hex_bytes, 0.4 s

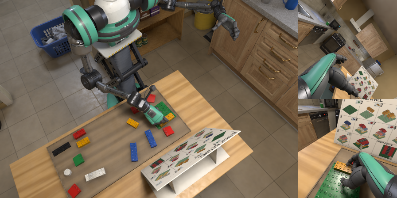R 40 1076 518, 38 88 30, 60 2 -80, 27, tips 15 18 124, 16 76 125, 6 43 74, -10 40 66, -22 39 59. L 371 823 884, -43 2 -90, -90 -2 43, 96, tips 15 12 123, 21 -106 124, 4 -106 125, -13 -107 122, -28 -104 102. Base. Camera 2014, -3 86 50, 100 4 0

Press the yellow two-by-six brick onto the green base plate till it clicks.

7E68028207EA7FB7FCB8E800800800800800800800800800800800800800800800800800800800800800000800800800800800800800800800800800800800800800800800800
